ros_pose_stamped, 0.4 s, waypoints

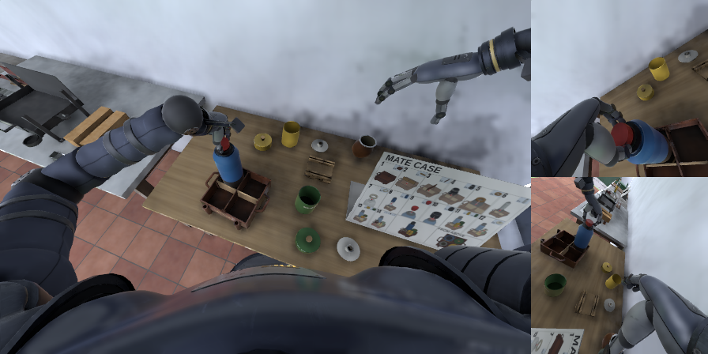R 454 -390 402, 0 0 -100, 65 76 0, 96, tips 15 -20 119, 22 113 120, 4 114 121, -12 115 117, -28 109 99. L 506 96 270, 1 3 -100, -97 24 0, 35, tips 15 -19 124, 24 -68 125, 6 -69 125, -10 -43 56, -22 -42 51. Base. Head -5 60. Camera 117 -7 705, 50 -4 -87, -9 -100 0
right_pose: {position: {x: 0.4545, y: -0.3899, z: 0.4022}, orientation: {x: 0.344, y: 0.939, z: 0.001, w: 0.001}}
right_gripper: {position: 0.0960}
right_thumb: {thumb_x: 0.0151, thumb_y: -0.0199, thumb_z: 0.1189}
right_index: {index_x: 0.0217, index_y: 0.1132, index_z: 0.1197}
right_middle: {middle_x: 0.0043, middle_y: 0.1142, middle_z: 0.1208}
right_ring: {ring_x: -0.0124, ring_y: 0.1148, ring_z: 0.1171}
right_little: {little_x: -0.0277, little_y: 0.1087, little_z: 0.0992}
left_pose: {position: {x: 0.5059, y: 0.0961, z: 0.2698}, orientation: {x: -0.617, y: 0.787, z: 0.009, w: 0.012}}
left_gripper: {position: 0.0349}
left_thumb: {thumb_x: 0.0146, thumb_y: -0.0187, thumb_z: 0.1244}
left_index: {index_x: 0.0235, index_y: -0.0680, index_z: 0.1253}
left_middle: {middle_x: 0.0061, middle_y: -0.0692, middle_z: 0.1246}
left_ring: {ring_x: -0.0102, ring_y: -0.0428, ring_z: 0.0558}
left_little: {little_x: -0.0219, little_y: -0.0420, little_z: 0.0510}
base: {forward: 0.0000, left: 0.0000, turn_left: 0.000}
head: {pan: -0.085, tilt: 1.047}

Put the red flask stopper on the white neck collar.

right_pose: {position: {x: 0.4551, y: -0.3888, z: 0.4023}, orientation: {x: 0.344, y: 0.939, z: 0.000, w: 0.001}}
right_thumb: {thumb_x: 0.0146, thumb_y: -0.0202, thumb_z: 0.1184}
right_index: {index_x: 0.0220, index_y: 0.1132, index_z: 0.1197}
right_middle: {middle_x: 0.0047, middle_y: 0.1144, middle_z: 0.1207}
right_ring: {ring_x: -0.0125, ring_y: 0.1143, ring_z: 0.1172}
right_little: {little_x: -0.0286, little_y: 0.1116, little_z: 0.0966}
left_pose: {position: {x: 0.5039, y: 0.0963, z: 0.2678}, orientation: {x: -0.277, y: 0.961, z: 0.002, w: 0.013}}
left_gripper: {position: 0.0202}
left_thumb: {thumb_x: 0.0166, thumb_y: -0.0415, thumb_z: 0.1194}
left_index: {index_x: 0.0218, index_y: -0.0593, index_z: 0.1234}
left_middle: {middle_x: 0.0059, middle_y: -0.0573, middle_z: 0.1207}
left_ring: {ring_x: -0.0103, ring_y: -0.0431, ring_z: 0.0554}
left_little: {little_x: -0.0213, little_y: -0.0411, little_z: 0.0517}
base: {forward: 0.0001, left: 0.0000, turn_left: 0.001}
